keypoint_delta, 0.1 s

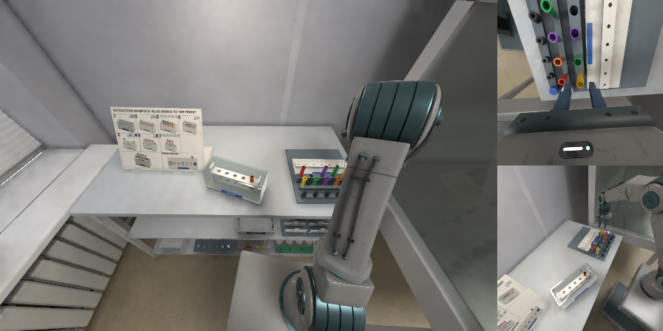R 426 499 475, -1 100 -1, 0 1 100, 34. Base. Camera 641, 0 74 68, 100 0 0

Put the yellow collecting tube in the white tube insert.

R502502499502500503501499503 B500500500
